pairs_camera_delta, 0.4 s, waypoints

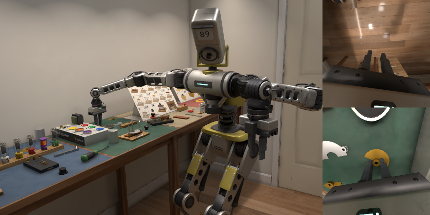R -399 109 1844, 4 97 22, -57 21 -80, 21. L 305 148 921, 5 97 22, 58 15 -80, 26. Base. Camera 501, -4 -98 -21

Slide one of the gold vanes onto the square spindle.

R: position x=+0 y=-8 z=-1 grip=-9 | L: position x=+0 y=+0 z=+0 | base forward=+0 left=+0 turn_left=+0.0
